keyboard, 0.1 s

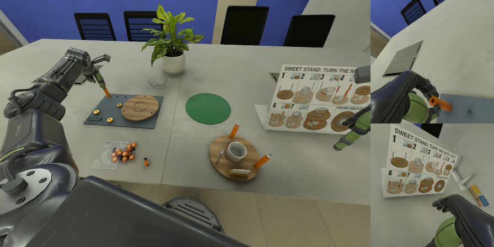R 439 280 193, 0 100 0, 77 0 64, 96, tips 15 -12 123, 21 106 124, 4 106 125, -13 107 122, -28 104 102. L -486 420 634, -1 100 -1, 52 0 -85, 12, tips 15 -32 124, 24 -60 126, 6 -58 125, -10 -40 64, -21 -40 57. Base. Head 20 50. Camera 510, 0 77 64, 100 0 0

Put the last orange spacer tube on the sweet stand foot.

L> d1 r11 x12 thumb -1 -1 1 index -1 2 0 middle 0 2 -1 ring 0 0 -1 little 1 0 -1
